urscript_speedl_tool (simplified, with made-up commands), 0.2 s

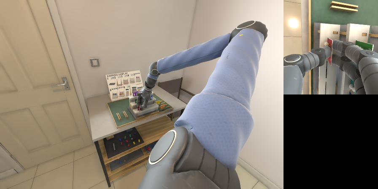R -9 525 764, -29 94 17, -43 -29 86, 0, tips 0 -9 176, 15 9 178, -15 9 177. Base. Head -62 28. Camera 653, 0 48 88, 100 0 0

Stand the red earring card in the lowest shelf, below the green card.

speedl(in_tool([-0.001, 0.002, 0.001, 0.00, 0.00, 0.00]), a=5)
rq_move(254)
set_thumb([0.000, -0.073, 0.033])
set_index([0.000, 0.066, 0.026])
set_middle([0.000, 0.059, 0.025])
set_base([0.000, 0.000, 0.00])
set_head([0.00, 0.00])
